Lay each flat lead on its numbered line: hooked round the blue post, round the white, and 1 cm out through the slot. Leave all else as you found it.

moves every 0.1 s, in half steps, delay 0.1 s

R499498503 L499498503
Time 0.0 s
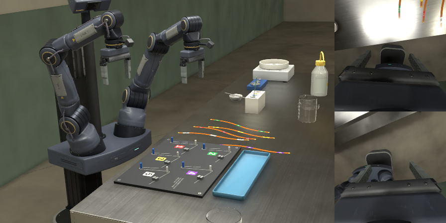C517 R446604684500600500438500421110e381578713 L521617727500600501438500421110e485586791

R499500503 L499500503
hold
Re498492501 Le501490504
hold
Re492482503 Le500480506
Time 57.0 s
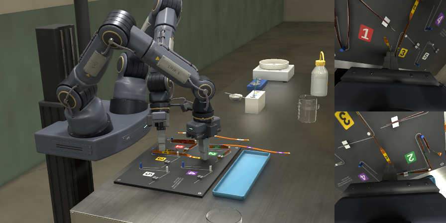C517 R522650594500600500576500565000e461543589 L489650614500594466491466406000e497536685

R468494465500554500500 L504500499501514502500
R465490468500554500500 L504500499501516502500
R460488472500554500500 L504498499501518502500
R458482479498554501500 L504498499501518502500
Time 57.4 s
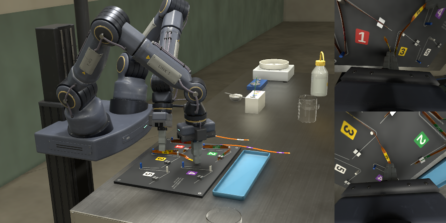C517 R516649587500600500594500535000e456540588 L489650613495594466482466408000e503539687

R456478484498552501500 L503500497501518502500
R458482490500548500500 L504500499500514500500
R459492494500546500500 L504498499500512500500
R458498496498546501500 L504498499500510500500
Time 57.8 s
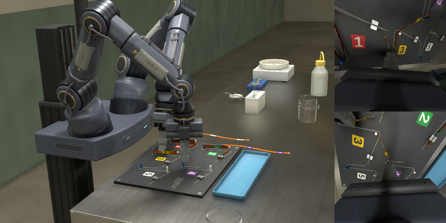C517 R506646582500600500600500491000e449535590 L488650613489594468468466411000e510544689

R460500500498546501500 L504498501499506498500
R457504505498548501500 L503498501499502498500
R455508510500548500500 L503498501499502498500
R452506515500542500500
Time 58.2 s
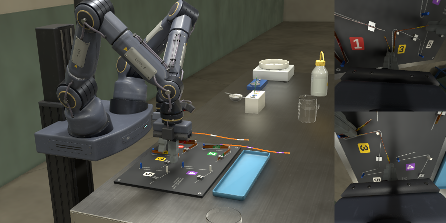C517 R498646582500600500592500461000e445531593 L488650612487594468464466413000e512545689

R454502521498534501500
R469498515498520501500
R484498510
hold
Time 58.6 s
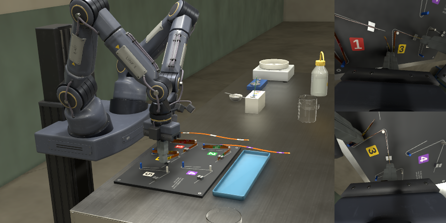C517 R490647586501600500579499439000e441528596 L488650612487594468463466414000e512545689

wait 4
R497500499
R499502496
R499506496
R497508499
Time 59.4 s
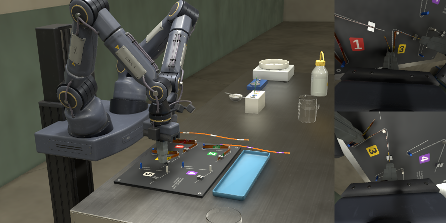C517 R490648586500600500579500439000e441528596 L488650612487594468463466414000e512545689

R497510499
R497510499
R497510499
R496508499
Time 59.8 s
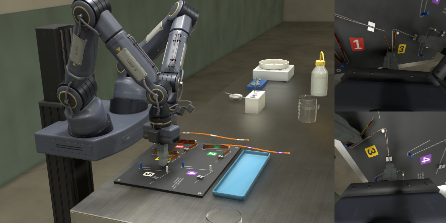C517 R490650586500600500579500439000e443529595 L488650612487594468463466414000e512545689

hold
hold
R501500504 L501500502
R505500507 L498500501
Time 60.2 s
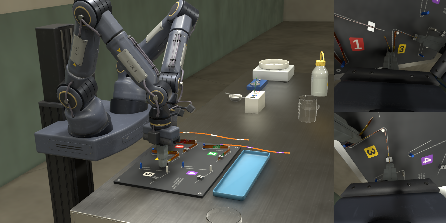C517 R490651586500600500579500439000e443529595 L488650612487594468463465414000e512545689

hold
R501498504500500500500 L499498503
R499498504
hold
hold
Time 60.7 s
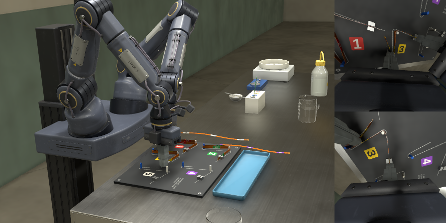C517 R490651586500600500579500439000e444529595 L488650612487594468463466413000e511545689

hold
R501498504
R502498506 L499500504
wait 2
L501498502
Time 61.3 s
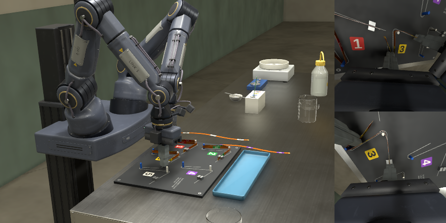C517 R491651587500600500579500439000e444529595 L488650613487594468463466413000e511545689

hold
R499498503500500500510 L501498502500500500510
L499498503500500500508
hold
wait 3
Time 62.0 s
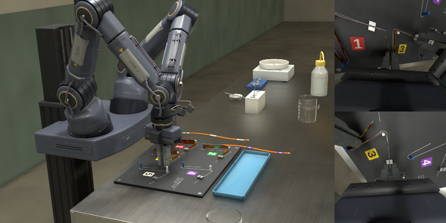C517 R491651587500600500579500439010e444529595 L488650613487594468464466413006e511545689

hold
hold
R499480504 L503484509
R502464506500502500500 L509468518e510490533
R507458512498508501500 L515462529
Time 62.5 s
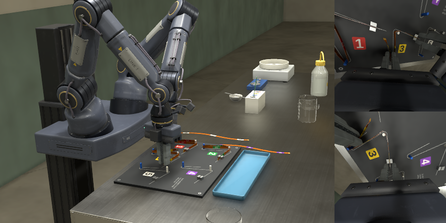C517 R491648587500600500579500439010e443529596 L489648614487594468463466413006e512544690

R511464519498512501500 L523466539502500499500
R517470524500518500500 L533470550504500499500
R520476527500524500504 L541478560508500497506
R518484525500528500500 L553486574511500496500
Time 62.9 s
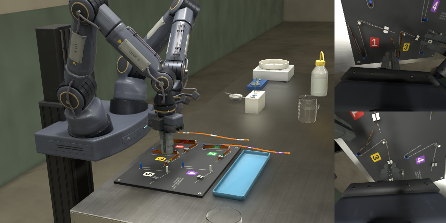C517 R494641591500600500572500430010e440526599 L495641623488595470463468413006e514540701

R513492525500530500509 L564494581515500495512
R501496527500530500500 L576498579517500494500e515498552
R490498531500528500504 L582498568516500492514e515504541
R481500541500526500500 L588500553516500492500
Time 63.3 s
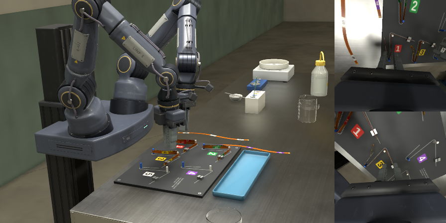C517 R496640597500600500555500416023e442525602 L510640639492598481462479410023e516538714

R477500553500526500500 L589500540518500491500
R479498571500526500500 L590500525517500494500
R485498586500526500500 L584498510515502495500
R495500602500528500500 L578498499512500493500
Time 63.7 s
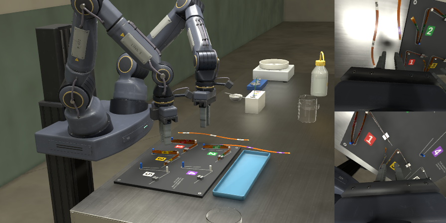C517 R492640610500600499537500407023e440522607 L529640646496600493461492408023e519540717

R501500614500528500500 L573498490511500494500
R510500622500528500500e534494564 L565500487507500495500
R522500620502528499500 L555502486503500497500
R533506620502530499500 L545504488
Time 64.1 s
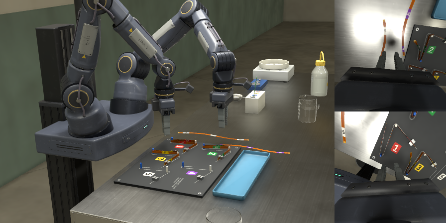C517 R493640634500600499517499401023e445521618 L545640644499600499461499408023e522546712

R539512613500530500500 L535510491
R545516605500528500500 L530516500e518526496
R548520597502528499500 L526520507
R542520574502524499500 L521518511
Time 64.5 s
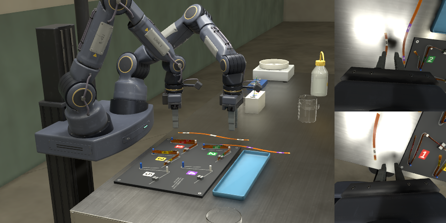C517 R502643658499600499495499400023e456523635 L553643643500600500461500408023e526551709

R532514552501518497500 L513514512
R517508528501510497500 L507508508
R507502512502504499500 L501502504
R501500502502502499500 L500498500
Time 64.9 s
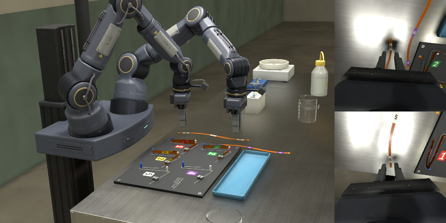C517 R508646668500600499483499401023e462528645 L556646645500600500461500408023e527553710

hold
L498498501500502500500
hold
hold
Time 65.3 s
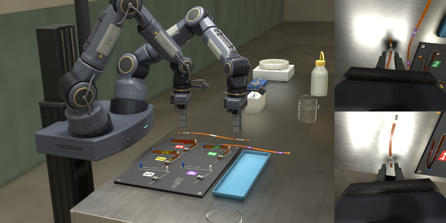C517 R509646669500600500482500402023e463528645 L556646645500600500460500408023e528553710

hold
hold
L497498499
R497500497 L497498497
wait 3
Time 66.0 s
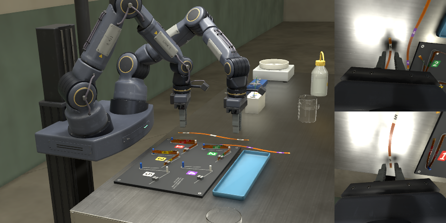C517 R508646668500600500482500402023e463528645 L556646645500600500460500408023e527553710

R485508501 L490510502
R475518501 L482520504500502500500
R473522501 L482522504502504499500
R477522502 L486522503
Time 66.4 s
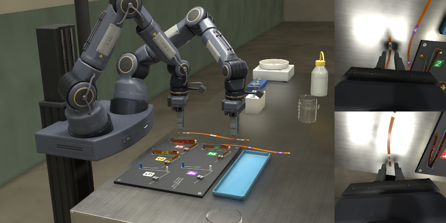C517 R505649668500600500482500402023e463528645 L554649646500600500459500409023e528553710

R485520501 L490522502500502500500
R494518500 L494520500
R498510501
L498502501
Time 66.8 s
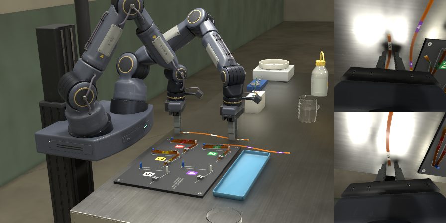C517 R503653668500600500482500402023e464529647 L552653646500600500458500409023e528555709

hold
R498500501500500500477 L498500501500500500477
hold
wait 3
R497500499
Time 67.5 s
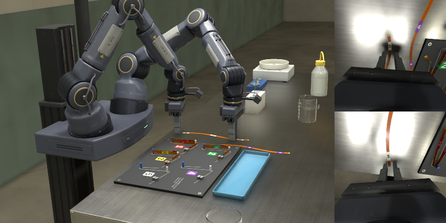C517 R503653669500600500482500402008e464530647 L552653646500600500458500409023e528555709

hold
hold
hold
hold
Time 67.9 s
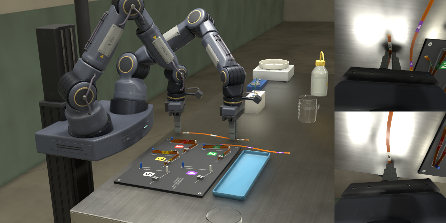C517 R503653668500600500482500402000e464530647 L552653646500600500458500409008e528555709

hold
hold
R497480499 L497482499
R495464498 L497466497500498500500
R490460491500496500500 L493460494499496498500
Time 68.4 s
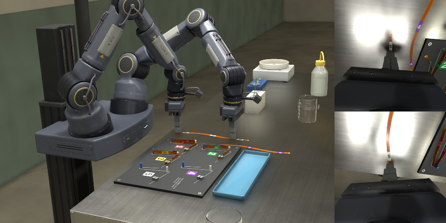C517 R503652668500600500482500402000e463529647 L552652646500600500458500409000e528554709

R484464478498492501500 L491464493499492498500
R472464459500486500500 L484466485500486500500
R460466442500482500500 L477468477500480500500
R450472422500476500500 L468472471500474500500
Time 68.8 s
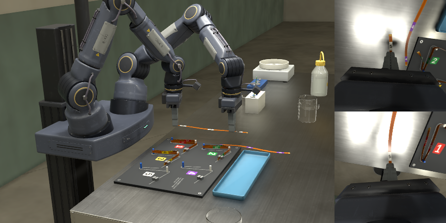C517 R500643663500600500488500401000e456524640 L551645644500600500464500407000e525550709

R444478410500472500500 L461478469500468500500
R441486402500468500500 L455486465500466500500e487492475
R442490400498466501500 L451492465500466500500
R447494400498468501500 L450496467500466500500
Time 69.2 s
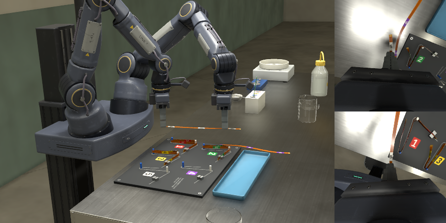C517 R488639644500600500509500400000e443519624 L543640637501600500486500401000e521547704

R447496396500468500500 L447496466500464500500
R448496393500466500500 L442496464498462501500
R450496393498466501500 L440496464498462501500
R452498392498466501500 L436498464500464500500
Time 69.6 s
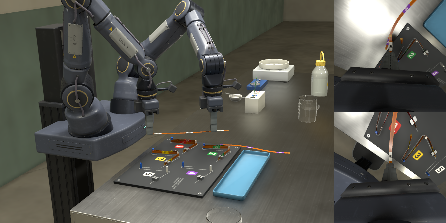C517 R477638622500600501533501406000e428518612 L532639629500600500513500401000e516545697

R454498391498466501500 L435498462500464500500
R456500392498464501500 L432500461500462500500
R460500391498464501500 L426502461498460501500
R463502392498464501500 L424502460498460501500
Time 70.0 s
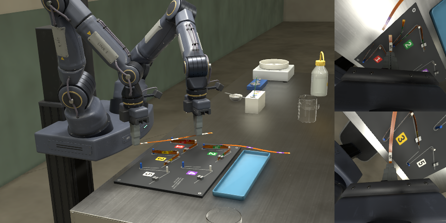C517 R468638601500600501554500416000e417519607 L520639622501600500536500407000e509543689

R465502392498464501500 L423502458500460500500e461504457
R466504389498462501500 L418504456500460500500
R465504387498460501500 L412506451499460503500
R466506391497462499500 L411506449498460501500
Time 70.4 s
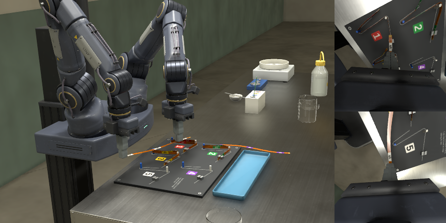C517 R459639574500600501577501437000e417521603 L500640611501600500566500425000e499543679

R468506390497462499500 L406506447500458500500
R473506403498464501500 L414506451500460500500
R479504420498468501500 L427506458500466500500
R486502445500476500500 L447504471498476501500
